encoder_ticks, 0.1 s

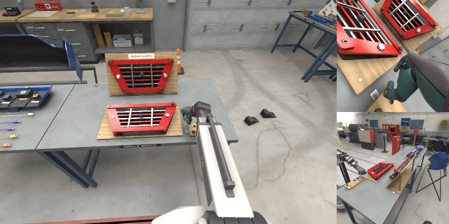R joints 4 83 24 19 -50 -32, 649 22 66, 1 0 -100, 94 35 0, 13, tips 17 25 104, 17 71 105, 6 36 86, -8 31 77, -18 31 68. Torso joints 695. Base. Head -3 47. Camera 33 167 803, 68 -4 -73, -5 -100 0
2089,2997,24,2261,1476,1683,13,17,25,104,17,71,105,6,36,86,-8,31,77,-18,31,68,695,0,0,2048,2014,2581

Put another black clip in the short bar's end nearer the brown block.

2180,2980,18,2374,1407,1440,14,17,25,104,18,70,105,6,36,87,-8,31,77,-18,32,70,695,0,0,2048,2013,2581
